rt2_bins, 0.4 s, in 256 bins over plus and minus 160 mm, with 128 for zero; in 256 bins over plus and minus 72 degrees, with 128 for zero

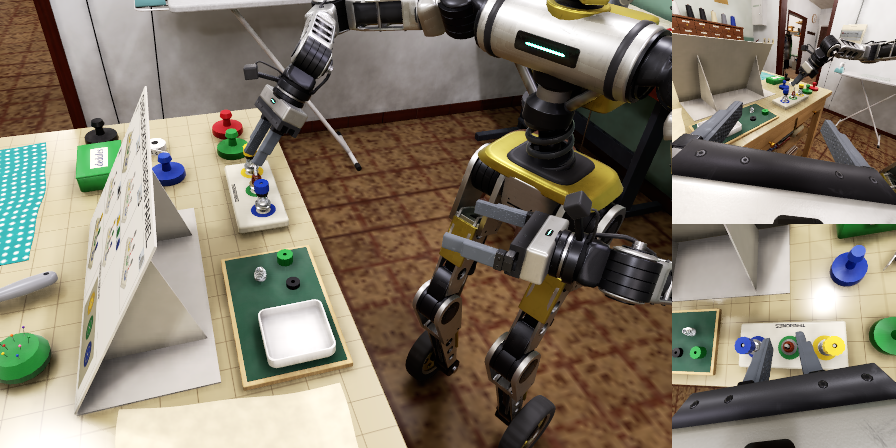R 493 -330 107, 57 -13 -81, -23 -97 -1, 33. L 433 121 181, 27 -96 -7, -96 -25 -14, 110. Base. Camera 973 441 656, -52 -58 -63, -75 66 2

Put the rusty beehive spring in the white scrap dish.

0 128 128 109 128 128 128 179 128 128 128 128 128 128 0 128 128 128
